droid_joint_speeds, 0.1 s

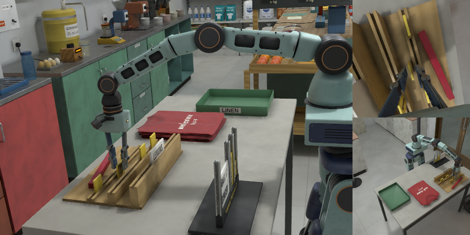R joints -6 75 11 42 -10 64 105, 704 116 881, -1 2 -100, 100 -4 -1, 28. Torso joints 447. Base. Camera 90 1330 1498, 29 -90 -33, -96 -29 -7

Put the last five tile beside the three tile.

[0.00, 0.00, 0.00, 0.00, 0.00, 0.00, 0.00, 1.00, 0.000, 0.000, 0.000, 0.00]
